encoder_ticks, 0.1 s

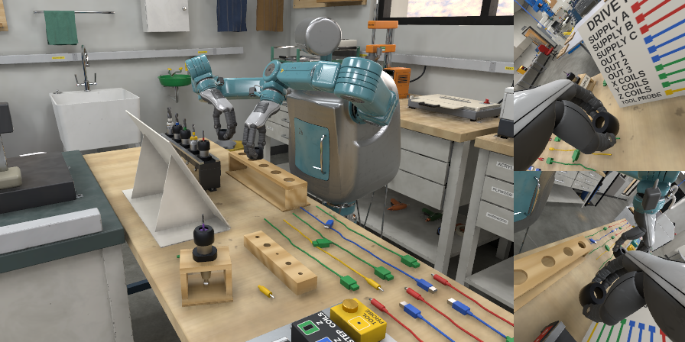R joints 98 27 -66 94 109 -81 -32, 467 -31 195, 1 0 -100, -18 98 0, 32, tips 15 23 124, 24 71 125, 6 70 125. L joints 127 37 -97 126 79 -103 117, 459 163 185, 0 0 -100, -85 -53 0, 33, tips 15 -23 124, 23 -71 125, 6 -70 125. Torso joints 235. Base. Camera 1003 1122 521, -47 -82 -34, -87 50 0
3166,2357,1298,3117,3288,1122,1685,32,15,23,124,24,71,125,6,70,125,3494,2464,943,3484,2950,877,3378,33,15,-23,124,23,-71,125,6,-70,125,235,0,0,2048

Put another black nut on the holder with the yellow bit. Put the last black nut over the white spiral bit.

3186,2387,1338,3044,3388,977,1501,18,17,48,116,22,57,122,6,59,121,3592,2312,883,3351,3093,864,3520,18,17,-48,117,22,-58,122,6,-58,121,236,0,0,2048
